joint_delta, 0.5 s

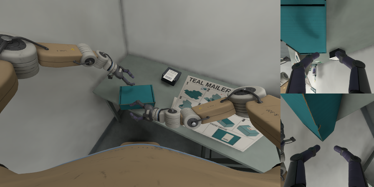R joints 61 26 -121 111 23 -27 -82, 327 45 96, 37 83 -42, -74 -1 -67, 37, tips 0 -27 146, 0 26 147. L joints 93 16 -125 66 -16 30 -13, 523 46 139, 10 -66 -75, 99 11 3, 43, tips 0 30 146, 0 -29 146. Torso joints 596. Base. Head 0 55. Camera 92 -6 604, 57 0 -82, 0 -100 0

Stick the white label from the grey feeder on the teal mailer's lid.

R501503500497499506504501t500500500i500500500 L497492500487499505501501t500501500i500499500 B466599429
